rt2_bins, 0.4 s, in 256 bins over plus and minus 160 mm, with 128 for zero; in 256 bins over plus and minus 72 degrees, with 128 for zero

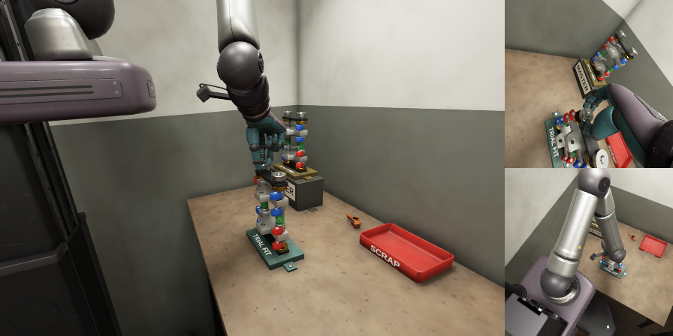R 372 -18 211, 0 0 -100, 71 71 0, 26, tips 15 27 124, 24 67 125, 7 68 125, -10 42 56, -22 42 51. Base. Camera 165 -512 372, 33 89 -30, 93 -36 -6

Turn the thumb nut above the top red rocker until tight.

0 128 128 128 128 128 175 165 128 123 128 128 132 128 128 132 128 128 128 128 128 128 128 128 128 128
